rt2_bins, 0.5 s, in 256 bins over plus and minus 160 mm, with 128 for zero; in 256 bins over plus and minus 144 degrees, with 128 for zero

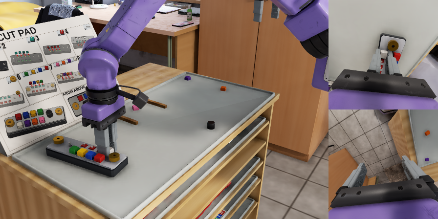R 501 -160 227, 0 0 -100, 0 100 0, 94. L 355 610 45, 0 0 -100, -39 92 0, 17. Base. Camera -257 939 469, 70 -57 -43, -63 -77 -1

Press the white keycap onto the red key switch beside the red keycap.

0 128 128 128 128 128 128 0 129 128 128 128 128 128 167 128 128 128
